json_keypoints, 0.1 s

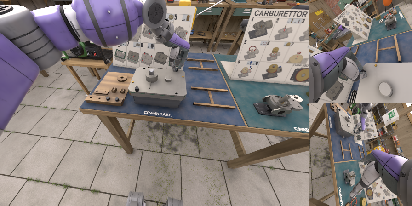R 348 -386 242, 27 -32 -91, 76 65 0, 96, tips 15 -12 123, 21 106 124, 4 106 125, -13 107 122. L 598 -35 106, 2 -4 -100, -56 83 -5, 6, tips 19 -32 124, 16 -59 125, 7 -45 62, -10 -42 56. Base. Camera 186 10 354, 63 8 -77, 13 -99 0
{"right": {"points": [315.1, -347.1, 351.0, 303.6, -423.1, 242.2, 392.2, -348.3, 242.3], "thumb": [15.0, -12.1, 123.1], "index": [21.1, 105.7, 124.2], "middle": [4.0, 106.3, 125.3], "ring": [-12.5, 106.7, 121.6]}, "left": {"points": [595.5, -30.0, 226.2, 591.3, -24.5, 105.7, 605.6, -45.6, 107.0], "thumb": [19.4, -31.5, 124.4], "index": [16.4, -58.7, 125.1], "middle": [6.6, -45.5, 62.3], "ring": [-10.1, -42.2, 55.6]}, "base": [0.0, 0.0, 0.000]}

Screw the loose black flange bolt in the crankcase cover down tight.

{"right": {"points": [315.2, -346.9, 350.8, 303.7, -423.0, 242.0, 392.3, -348.2, 242.2], "thumb": [14.9, -12.0, 123.1]}, "left": {"points": [594.4, -31.3, 225.7, 587.6, -25.2, 105.1, 609.2, -44.9, 106.5], "thumb": [18.4, -29.7, 124.4], "index": [16.4, -61.6, 125.1], "middle": [6.5, -45.5, 62.2], "ring": [-10.1, -42.1, 55.6]}, "base": [0.0, 0.1, 0.000]}
